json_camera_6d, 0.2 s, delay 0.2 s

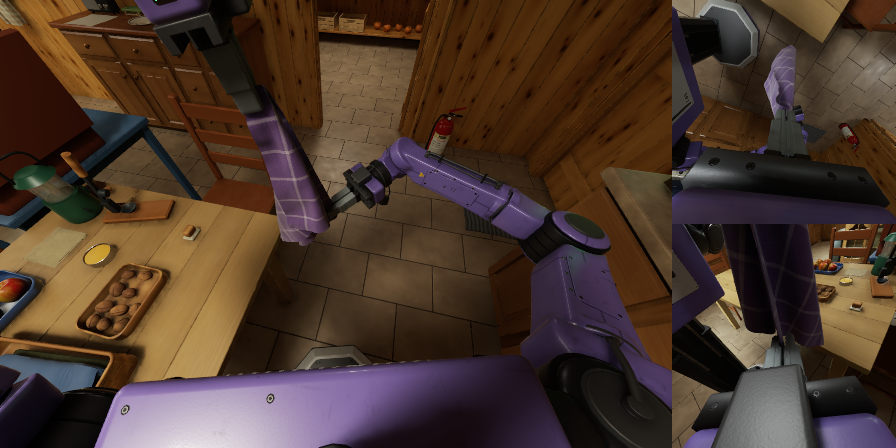R -13 -34 524, -81 59 -3, -52 -70 48, 7. L -107 -154 275, 17 46 87, -7 -87 48, 2. Base. Camera 685, 0 -57 -82
{"right": {"position": [-0.013, -0.034, 0.524], "rotation": [-0.264, -0.407, -0.874, -0.524, -0.700, 0.484], "gripper": 0.007}, "left": {"position": [-0.107, -0.154, 0.275], "rotation": [-0.982, 0.146, 0.118, -0.073, -0.874, 0.481], "gripper": 0.002}, "base": [0.000, 0.000, 0.000]}

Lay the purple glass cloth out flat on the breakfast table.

{"right": {"position": [-0.010, -0.027, 0.534], "rotation": [-0.264, -0.407, -0.875, -0.525, -0.700, 0.484], "gripper": 0.008}, "left": {"position": [-0.106, -0.154, 0.275], "rotation": [-0.982, 0.146, 0.118, -0.072, -0.874, 0.480], "gripper": 0.000}, "base": [0.000, 0.000, 0.000]}
